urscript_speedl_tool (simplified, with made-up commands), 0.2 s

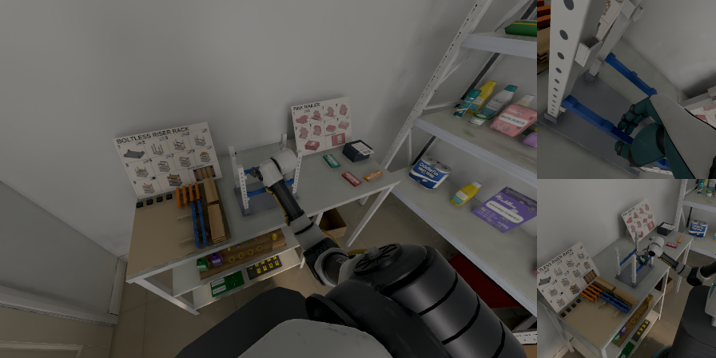R 8 578 525, 5 100 -7, -37 8 93, 16, tips 15 30 124, 24 61 125, 7 61 125, -11 43 56, -22 42 51. Base. Camera 712, 0 71 70, 100 0 0

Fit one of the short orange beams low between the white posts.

speedl(in_tool([-0.010, -0.011, -0.121, 0.01, -0.08, -0.15]), a=5)
rq_move(205)
set_thumb([0.000, 0.008, 0.000])
set_index([0.000, 0.000, 0.000])
set_middle([-0.005, 0.005, 0.000])
set_ring([0.001, -0.009, 0.015])
set_little([0.001, -0.008, 0.015])
set_base([0.000, 0.000, 0.00])
